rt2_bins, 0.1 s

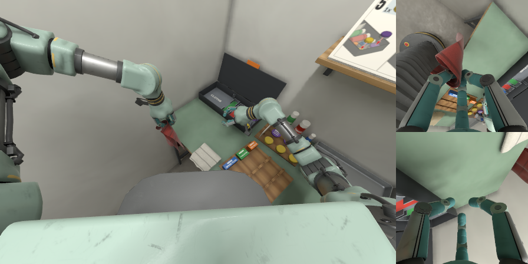R 560 -184 905, 40 53 -75, 4 80 59, 32, tips 0 -24 146, 20 12 146, -21 12 147. L 474 104 1011, 9 -10 -99, 98 18 7, 0, tips 0 6 147, 8 -7 148, -5 -2 147. Base. Head -3 56. Camera 98 -4 1492, 55 -3 -83, -5 -100 0

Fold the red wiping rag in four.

0 128 128 128 128 128 128 197 128 128 128 128 128 128 128 128 128 132 124 127 129 129 128 184 128 128 128 128 128 128 128 128 128 128 128 128 128 128
